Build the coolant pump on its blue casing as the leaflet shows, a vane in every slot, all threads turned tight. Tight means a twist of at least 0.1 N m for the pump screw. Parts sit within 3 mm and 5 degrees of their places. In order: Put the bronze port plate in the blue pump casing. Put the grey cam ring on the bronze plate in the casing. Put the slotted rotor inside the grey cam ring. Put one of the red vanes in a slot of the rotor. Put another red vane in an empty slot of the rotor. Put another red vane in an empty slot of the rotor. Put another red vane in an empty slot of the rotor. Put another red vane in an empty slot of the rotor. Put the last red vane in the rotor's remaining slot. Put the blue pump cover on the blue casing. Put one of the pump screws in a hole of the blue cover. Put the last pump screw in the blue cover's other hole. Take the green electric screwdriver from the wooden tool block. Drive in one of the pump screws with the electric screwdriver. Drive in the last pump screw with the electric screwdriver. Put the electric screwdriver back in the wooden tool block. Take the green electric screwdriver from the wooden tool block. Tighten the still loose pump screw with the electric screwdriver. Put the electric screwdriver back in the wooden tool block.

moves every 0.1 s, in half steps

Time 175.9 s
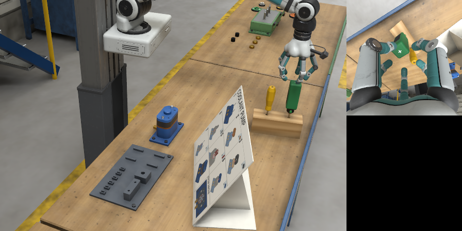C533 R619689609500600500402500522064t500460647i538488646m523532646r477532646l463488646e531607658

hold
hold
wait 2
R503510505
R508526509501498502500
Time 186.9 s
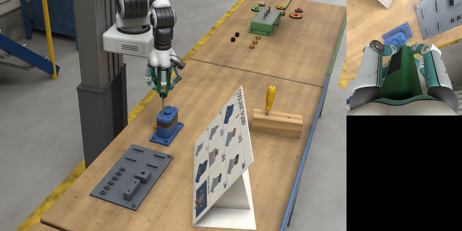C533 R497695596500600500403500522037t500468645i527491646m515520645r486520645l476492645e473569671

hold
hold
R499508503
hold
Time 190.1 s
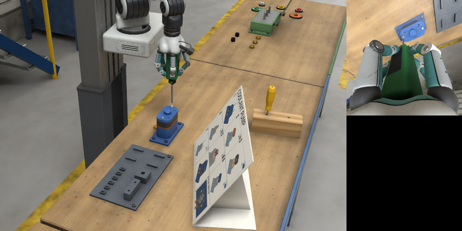C533 R505691615500600500402500522038t500468645i527491646m515520646r486520645l476492645e469566687

R500508500
hold
hold
hold
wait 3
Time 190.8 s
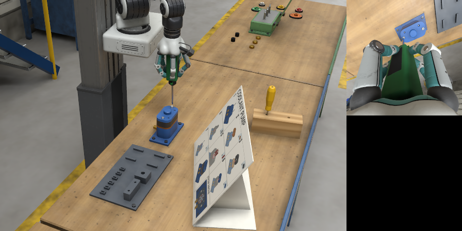C533 R505692615500600500402500522038t500468645i527491646m515520646r486520645l476492645e470566686

R499500498499500503500
R501502497
R502502499499500503500
R500502500
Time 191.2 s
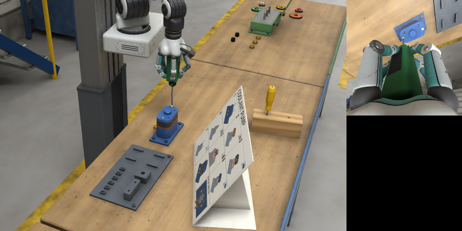C533 R506693615498600500402498522038t500468645i527491646m515520646r486520645l476492645e470566685

R498502501
R498504501
hold
hold
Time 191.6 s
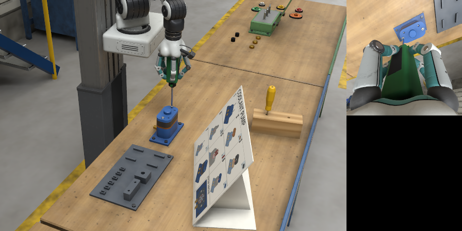C533 R506694615498600500402498522038t500468645i527491646m515520646r486520645l476492645e471566684

hold
R499500498
R499506498
R498508501i462508475r505476488
R498510501
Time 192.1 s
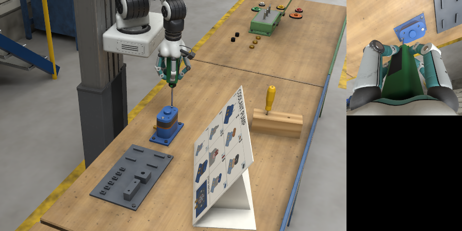C533 R506694615498600500402498522038t500469645i527491646m515520646r486520645l476492645e471566684

R498510501500502500500i463507476m493474486
hold
R498508501
hold
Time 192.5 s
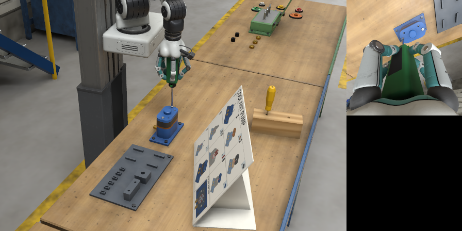C533 R506695615498600500403499522038t500468645i527491646m515520646r486520645l476492645e471566684

Rt500525488i465512477m479473477r519474478l534511477
hold
hold
R498508501i465510477m481472477r516473479
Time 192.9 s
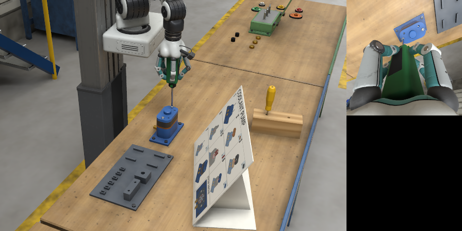C533 R506695615499600500403499522037t500469645i527492646m514520645r488520644l476493645e471567684

hold
R498508501501502502500
hold
R497508502
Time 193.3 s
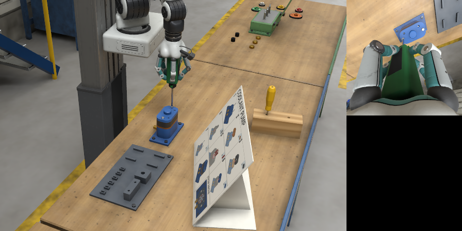C533 R506695615499600500403499523037t500469645i527492646m514520645r487520644l476493645e471567684

Rt500525487m482472478r516473480
hold
hold
R498508501
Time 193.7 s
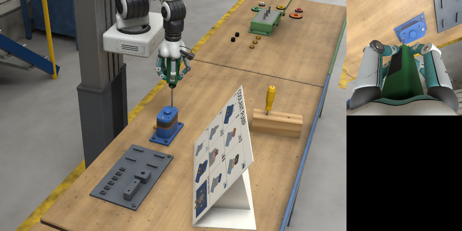C533 R506695615499600500403499523037t500469645i527492646m514520645r487520644l476493645e471567684

Rr515473480l535509476
hold
hold
hold
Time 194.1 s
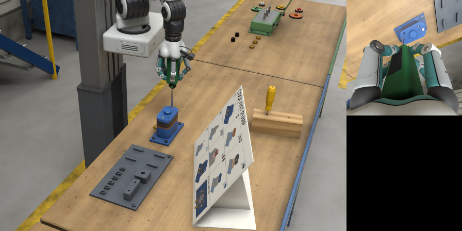C533 R506695615499600500403499523037t500469645i527492646m514520645r487520644l476493645e471567684

R497508499501502502500
Rm483472478r514472480
R497508502
hold
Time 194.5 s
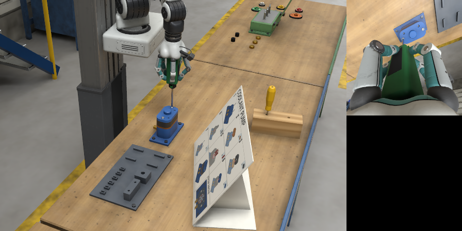C533 R506695615499600500403499524037t500468645i527492646m514520645r487520644l476492645e471567683

hold
R498508501
hold
Rm484471479
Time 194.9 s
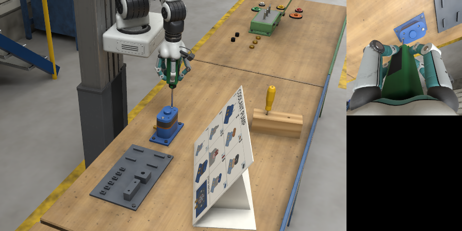C533 R506696615499600500403499524037t500468645i527492646m514520645r487520644l476492645e472567683

hold
R497508502
hold
R498508501501502502500
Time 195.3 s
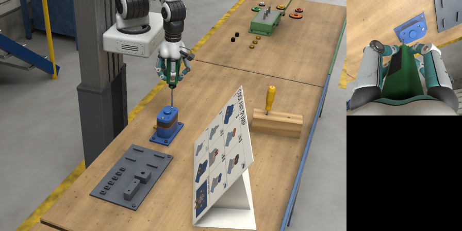C533 R506696615499600500403499524037t500468645i527491646m515519645r488520644l476493645e472567683

Rm484472479r513472481
hold
R499498498500500500500
Rr511471481l536507476
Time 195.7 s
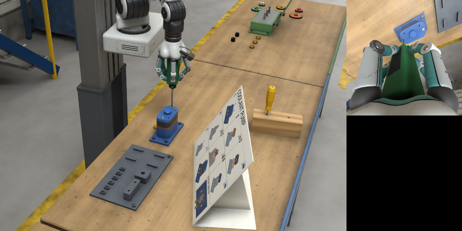C533 R506696615499600500403499524037t500468645i527489646m517518645r490521644l476494645e471567683

hold
Ri465515476m480475479r508470481l535505476
Rr506469482l535503477
hold
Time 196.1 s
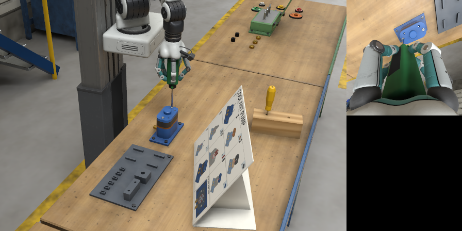C533 R506696615499600500403499523037t500468645i528489646m517518645r490521644l477494645e471567683

R499498498500500500500i465517476m478476480r505469482
R499498498500490500500i464515475l535504476
R499496498500482500500
R499496498500480500500t500526486m483473479l536506475
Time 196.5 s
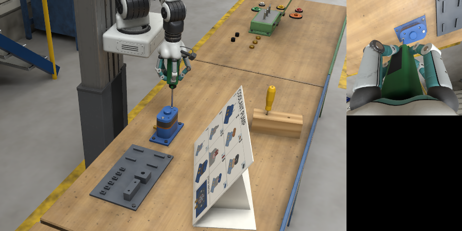C533 R506695614499600500401499513037t500468645i527493646m512520645r485519645l475491646e471567683

R499494498498480501500
R499492498498482501500i466511476m487472480r512473481l537510474
R497488499500484500500
R498484501500490500500
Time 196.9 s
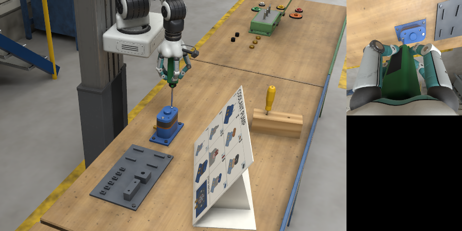C533 R506694614499600500400499500037t500468645i526493645m512520645r485518645l475491646e471567684

R498478501i466510477m488472481r513473481
R500474500500498500500
R514472500500500500500
R544474499500502500500i465509477m489472481r513473482l537511474
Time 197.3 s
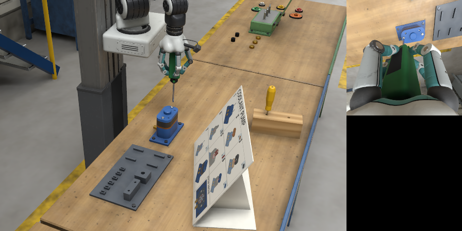C533 R508689614498600500400498499037t500468645i526493645m512520645r485519645l475491646e470566687

R573480497500504500500
R594486496500506500500
R604490497500506500500
R604492497502506499500
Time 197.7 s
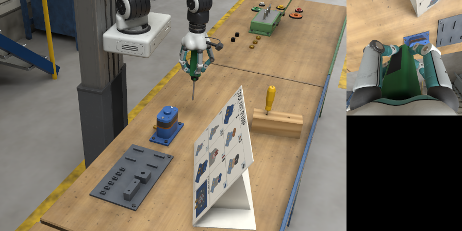C533 R529686613498600500400498503037t500468645i526492646m512520645r485519645l475491646e476567681

R604494497502506499500i465508477m490471482r513474482l537512474
R602496498499506498500
R602498498499506498500
R602498498501506497500
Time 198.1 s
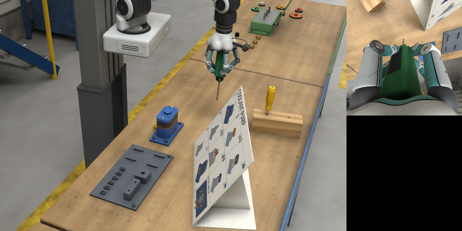C533 R552686613497600500400497508037t500468645i526492646m513520645r486519645l475492646e488571673

R604500497501506497500i465509476l537512472
R601500496500506500500
R601502496500504500500
R600502499499504498500
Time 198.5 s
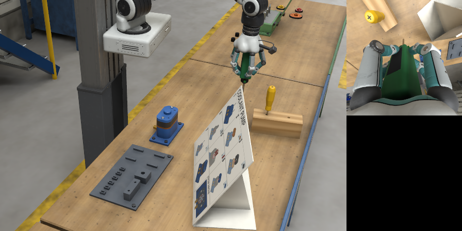C533 R576687612497600501401497512037t500468645i526492646m513520645r486519645l475492646e502578667

R600504499499506498500
R601506496501506497500i464508476m491471482l537512473
R601508496501506497500
R599510497499506498500
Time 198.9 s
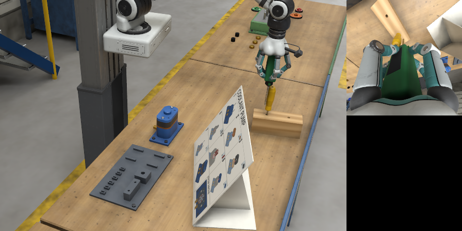C533 R599689611497600501401497517037t500468645i526491646m514519645r486519645l475492646e517589662

R599514497499506498500
R597520497499506498500
R581526497
R554532500499502498500
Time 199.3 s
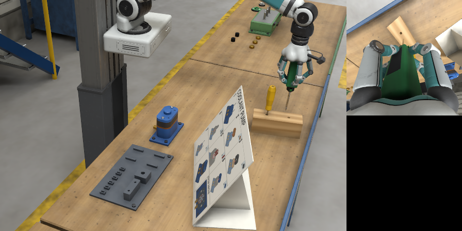C533 R618695611497600501402497520037t500468645i526491646m514519645r486519645l475492646e531607658

R528528499501502497500r512474483l538512472
R509520499501502497500
R499512498
hold
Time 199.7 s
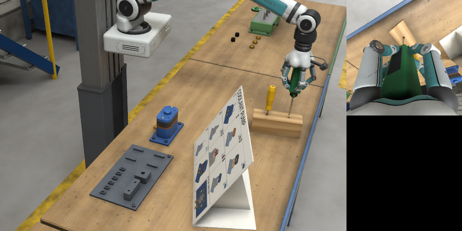C533 R621700610498600501402497521037t500468645i526491646m514519645r486519645l475492646e535613657

hold
Rm491472482r511474483
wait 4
R496494500i464508476m492472483l538512471
hold
hold
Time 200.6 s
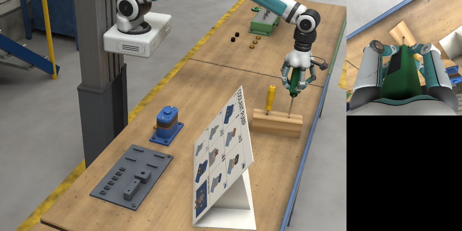C533 R621700610498600501402498521037t500468645i526491646m514519645r486520645l475492646e534612657

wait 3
Rr510474484l538511471
hold
hold
R496498500499502498500
R496502500498502497500
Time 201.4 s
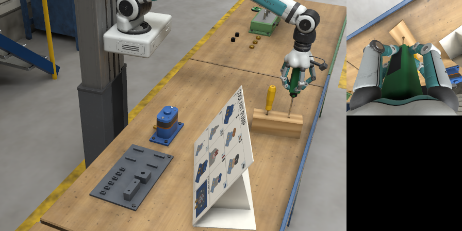C533 R620700610498600500402498522037t500468645i527491646m514519645r486520645l475492646e534612657

R496504500
R496506500
R497512499m492473484r509474484
R497516499
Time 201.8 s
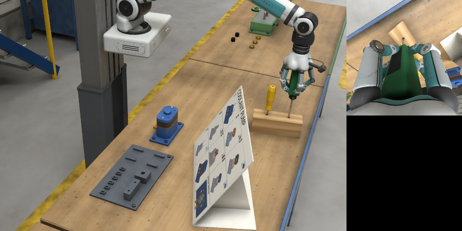C533 R620703610499600500402499522037t500468645i527491646m514519645r486520645l475492646e534612657

R497522499
R497526499
R497530499
R498530501
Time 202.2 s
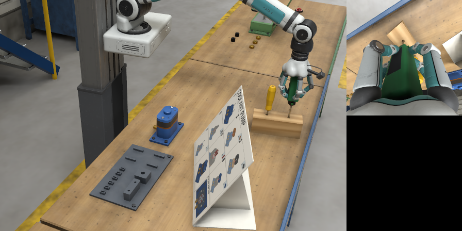C533 R620710610499600500402499522037t500468645i527491646m514519645r486520645l475492646e535614656

R498530501
R498526501
R497520499
R496514500
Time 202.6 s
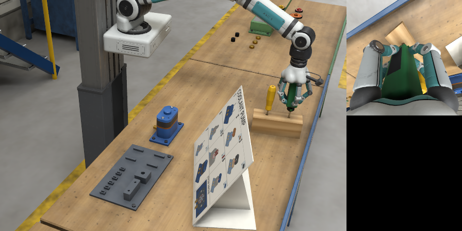C533 R620716610499600500402499522037t500468645i527491646m514519645r486520645l475492646e537617656

R496510500m493473484r508474485l539510470
R498504501
R498500501t499527485l538510471
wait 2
R497496499t500521490i472507484m491481490r509482490l531508481
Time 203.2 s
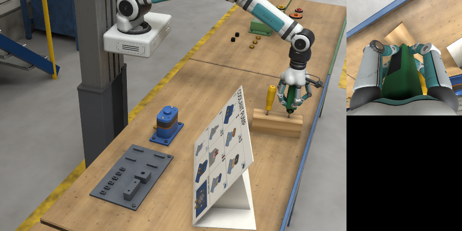C533 R620718610499600500402499522037t500468645i527491646m515519645r486520645l476492645e537618656

Rt500507497i489502496m498492497r502493497l512503495
Rt500499500i499500500m501500500r499500500l500500501
Ri500500499r499500500l499500500
Ri500500499m500500499l500500499
Rt500500499i500500499m500500499r499500499l500500499
Rt500498499i501499499m502502499r498502499l498499499
